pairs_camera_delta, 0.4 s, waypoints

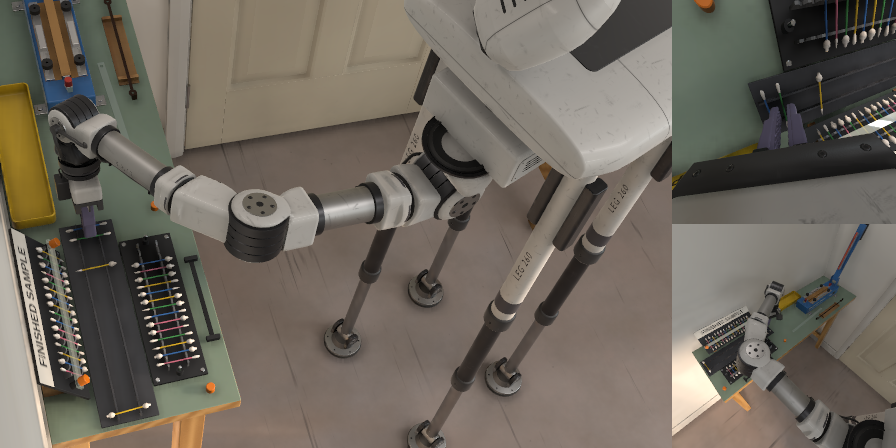R -432 5 1849, -4 78 62, 35 59 -72, 10. Camera 2441, 15 -54 -83

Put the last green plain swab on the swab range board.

position x=+0 y=+11 z=+9
